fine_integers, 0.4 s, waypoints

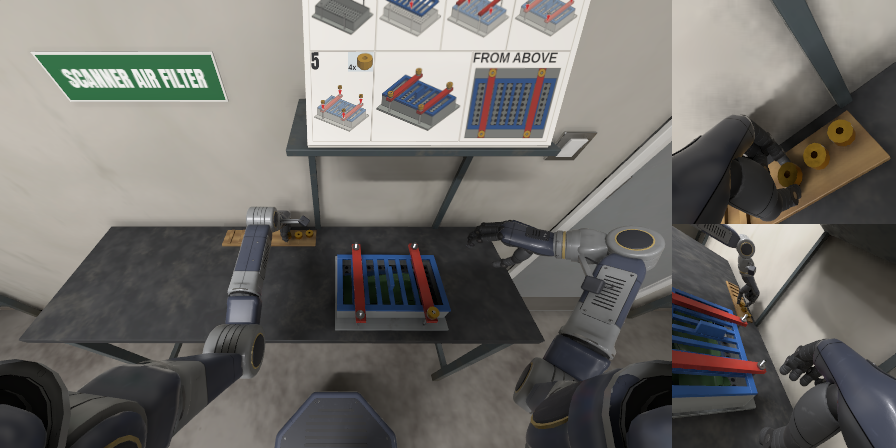R 453 -378 181, 21 31 -93, 53 76 38, 65, tips 15 7 124, 21 86 126, 4 87 125, -12 87 122, -28 89 109. L 640 174 25, 0 0 -100, -100 1 0, 11, tips 15 -27 124, 16 -63 125, 6 -44 65, -10 -41 58, -21 -40 52. Base. Head 0 49. Camera 112 -1 685, 66 0 -75, 0 -100 0
45316,-37764,18129,8966,28426,5572,6455,1457,689,12439,2070,8622,12561,416,8665,12517,-1248,8681,12185,-2788,8905,10930,64023,17381,2467,-22101,22253,-3,1123,1482,-2716,12420,1552,-6308,12537,631,-4369,6456,-957,-4103,5757,-2132,-4036,5239,0,0,0,10,8496

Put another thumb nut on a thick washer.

45305,-37780,18127,8968,28426,5576,6439,1453,644,12425,2075,8591,12561,430,8658,12514,-1250,8662,12185,-2793,8948,10902,63961,17355,3003,-22100,22252,-4,0,1600,-4079,12037,1745,-5072,12154,630,-4467,6304,-1056,-4192,5579,-2143,-4168,5103,-4,-6,2,4,8494
